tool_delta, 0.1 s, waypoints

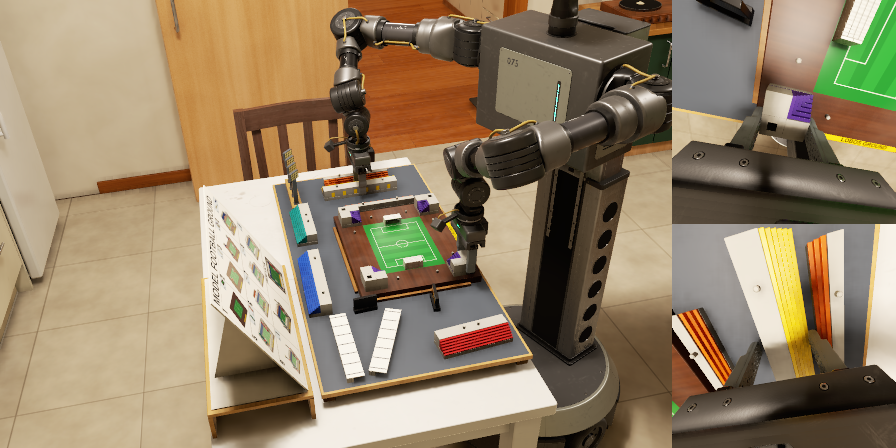R 11 1030 1740, -1 100 1, -20 -1 98, 64. L 259 1012 1321, 0 100 0, -19 0 98, 54. Base. Camera 1090, -3 56 83, 100 6 0

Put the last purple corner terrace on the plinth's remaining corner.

R500492500501500501500 L500500501500499500490 B500500500
